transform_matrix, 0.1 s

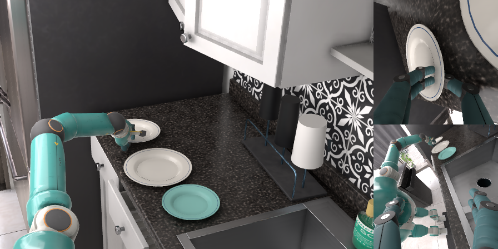R 467 -86 230, -22 82 -53, 91 -2 -42, 126, tips 0 -75 146, 12 74 147, -12 74 147. L 400 881 24, 33 65 -69, -32 -61 -73, 1, tips 0 10 144, 12 -9 145, -12 -9 144. Camera 43 -838 1088, 28 82 -49, 95 -30 4
right matrix: 0.353 0.909 -0.223 0.467 0.571 -0.020 0.821 -0.086 0.741 -0.417 -0.526 0.230; gripper: 0.126; thumb: 0.000 -0.075 0.146; index: 0.012 0.074 0.147; middle: -0.012 0.074 0.147
left matrix: 0.888 -0.317 0.333 0.400 -0.460 -0.609 0.646 0.881 -0.002 -0.727 -0.687 0.024; gripper: 0.001; thumb: 0.000 0.010 0.144; index: 0.012 -0.009 0.145; middle: -0.012 -0.009 0.144

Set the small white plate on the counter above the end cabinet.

left matrix: 0.888 -0.333 0.317 0.401 -0.460 -0.650 0.606 0.882 0.004 -0.683 -0.730 0.026; gripper: 0.005; thumb: 0.000 0.012 0.144; index: 0.012 -0.012 0.145; middle: -0.012 -0.012 0.144
